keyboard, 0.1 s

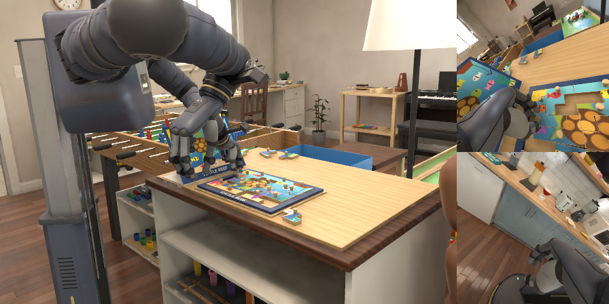R -68 219 709, 0 100 0, -80 0 -60, 19, tips 15 30 124, 24 64 125, 6 64 126, -10 41 66, -22 39 59. L 6 415 1319, 11 99 0, -32 4 -95, 14, tips 14 -32 125, 25 -61 127, 6 -60 126, -10 -40 63, -22 -39 58. Base. Camera 473, -1 25 97, 100 5 0

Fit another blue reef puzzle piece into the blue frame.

L> d1 r12 w14 q1 z6 thumb 1 -1 0 index 0 1 0
